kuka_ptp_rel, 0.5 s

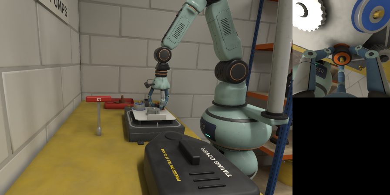R joints 4 12 133 -3 30 88, 330 -35 951, -2 -4 -100, 1 -100 4, 43, tips 0 -27 145, 25 16 145, -26 16 146. Torso joints 296. Base. Camera 547 748 1161, -18 -96 -21, -98 17 5

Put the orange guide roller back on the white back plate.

PTP_REL {A1 0.03, A2 -0.07, A3 -0.01, A4 0.02, A5 0.07, A6 -0.04}
GRIP(63.2)
SET_thumb({thumb_x 0.0, thumb_y -28.9, thumb_z 7.3})
SET_index({index_x 35.1, index_y 16.4, index_z 12.5})
SET_middle({middle_x -34.1, middle_y 18.7, middle_z 12.7})
